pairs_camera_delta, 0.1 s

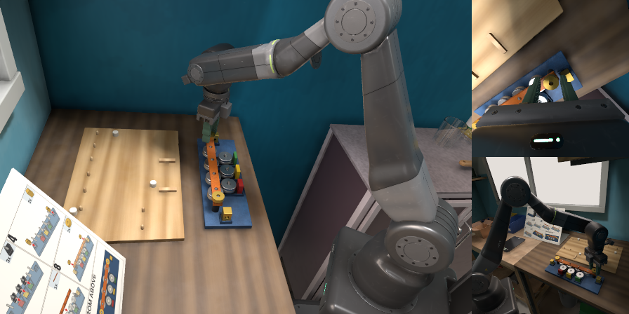R -75 -66 969, -17 75 64, 36 -56 74, 38. Base. Camera 1509, 17 -75 -64

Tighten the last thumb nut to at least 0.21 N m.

position x=+1 y=+0 z=+0 rotation rx=+0.1 ry=-0.8 rz=-0.7 | base forward=+0 left=+0 turn_left=+0.0
